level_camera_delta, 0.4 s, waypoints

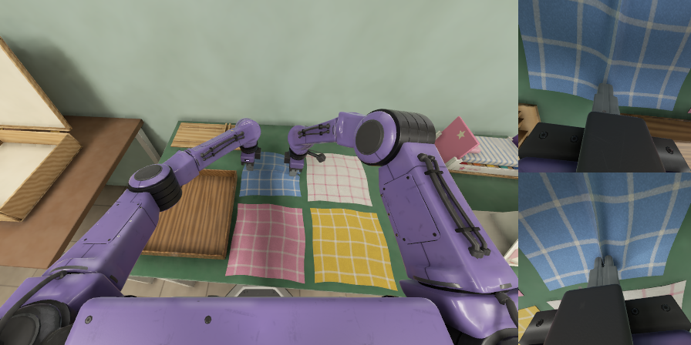R 144 668 468, 0 100 0, 11 0 99, 3. L -39 656 487, 0 100 0, -11 0 -99, 0. Base. Head 0 55. Camera 682, 0 82 57, 100 0 0

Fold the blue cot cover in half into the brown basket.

R501503500500500500503 L500500501500500500556
